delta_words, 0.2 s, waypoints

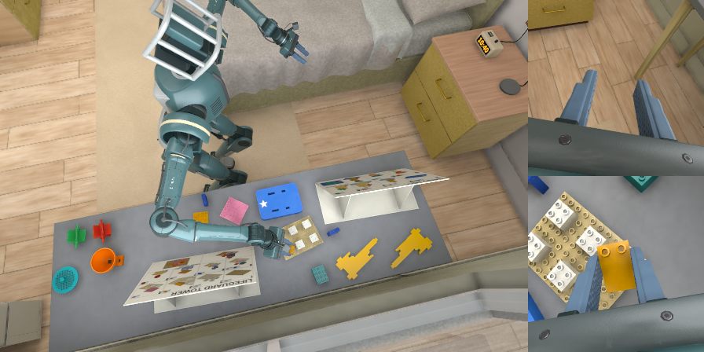R 74 1173 148, 57 81 -12, -22 1 -98, 30. L 170 1078 1007, 78 57 -26, -31 -1 -95, 39. Base. Camera 1256, -2 93 36, 100 2 0

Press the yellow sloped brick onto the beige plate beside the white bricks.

R right 1 down 2 away 8 ccw 8 close 13 B500500500
